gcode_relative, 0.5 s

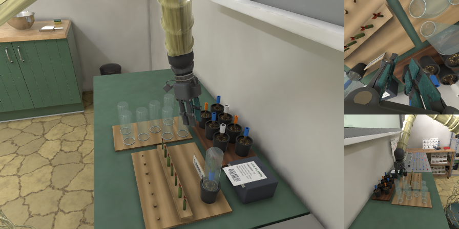R 746 -380 154, 2 -25 -97, 100 3 1, 28. Base. Camera 133 -760 644, 66 51 -55, 62 -79 1

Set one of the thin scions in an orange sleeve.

G91 G1 X-44.0 Y29.9 Z-11.3 A-7.5 B-0.2 C18.9 S27.8
